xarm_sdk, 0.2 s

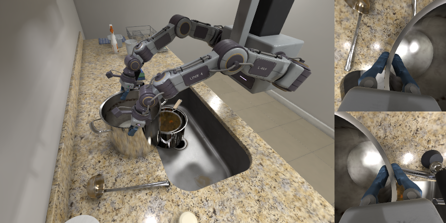R 602 -139 432, 42 8 -91, 19 -98 0, 3. L 602 106 434, 42 -8 -90, -20 -98 0, 3. Base. Camera 622 541 901, -27 -70 -66, -94 35 1
right.set_servo_cartesian([601.5, -139.1, 432.1, 179.8, -25.0, 11.0])
right.set_gripper_position(31)
left.set_servo_cartesian([602.4, 106.5, 433.6, -179.8, -25.3, -11.7])
left.set_gripper_position(40)
base.move(0.0, 0.0, 0.0)

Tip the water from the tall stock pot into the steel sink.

right.set_servo_cartesian([601.1, -139.8, 445.8, 177.7, -28.1, 11.9])
right.set_gripper_position(6)
left.set_servo_cartesian([602.1, 105.4, 446.3, -178.3, -28.0, -12.4])
left.set_gripper_position(2)
base.move(-0.1, -0.3, 0.0)
